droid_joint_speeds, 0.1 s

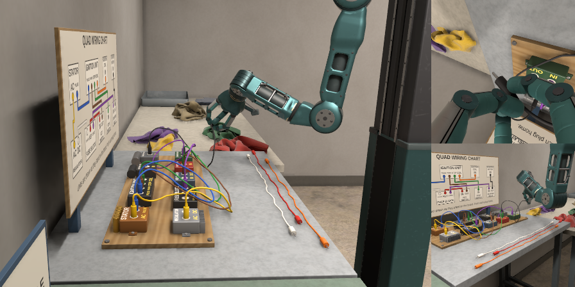R joints 24 1 115 -56 -82 -78, 416 -287 1028, 46 -48 -74, 54 82 -20, 11, tips 0 15 130, 12 7 151, -10 6 151. Torso joints 811. Base. Camera 551 1150 1310, -10 -97 -24, -100 9 3

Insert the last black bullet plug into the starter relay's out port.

[0.34, 0.56, -0.04, 0.93, -0.71, 0.01, 1.00, 0.000, 0.000, 0.000, 0.000, 0.000, 0.000, 0.000, 0.000, 0.000, 0.000, 0.000, 0.000, 0.00]
